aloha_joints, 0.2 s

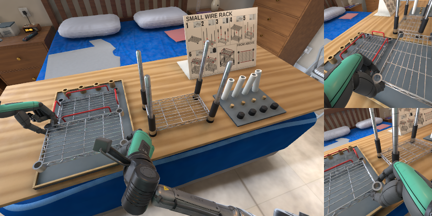R joints 32 12 -75 119 -21 -82 117, 375 156 259, 28 66 -70, 92 -39 1, 10, tips 16 28 124, 15 61 126, 7 44 64, -10 41 58, -22 41 52. L joints 2 47 28 91 89 -91 -25, 407 427 261, -20 -45 -87, -92 39 1, 9, tips 15 -31 124, 15 -64 125, 7 -44 63, -10 -41 57, -22 -41 52. Torso joints 231. Base. Head 6 39. Camera 145 9 682, 68 8 -73, 10 -100 -1
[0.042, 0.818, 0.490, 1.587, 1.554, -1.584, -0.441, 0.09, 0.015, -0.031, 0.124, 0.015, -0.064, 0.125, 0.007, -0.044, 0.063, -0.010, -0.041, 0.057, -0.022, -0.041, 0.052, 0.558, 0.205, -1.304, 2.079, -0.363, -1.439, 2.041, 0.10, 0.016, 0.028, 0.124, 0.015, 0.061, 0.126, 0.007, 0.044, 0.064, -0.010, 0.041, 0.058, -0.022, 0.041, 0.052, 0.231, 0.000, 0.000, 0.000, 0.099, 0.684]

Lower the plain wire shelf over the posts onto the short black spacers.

[0.096, 0.878, 0.507, 1.652, 1.602, -1.643, -0.317, 0.00, 0.018, -0.049, 0.117, 0.018, -0.049, 0.119, 0.007, -0.045, 0.063, -0.010, -0.041, 0.057, -0.021, -0.041, 0.052, 0.617, 0.155, -1.241, 2.173, -0.289, -1.583, 1.955, 0.00, 0.017, 0.047, 0.118, 0.019, 0.042, 0.119, 0.007, 0.045, 0.063, -0.010, 0.042, 0.057, -0.021, 0.041, 0.052, 0.232, 0.000, 0.000, 0.000, 0.099, 0.683]
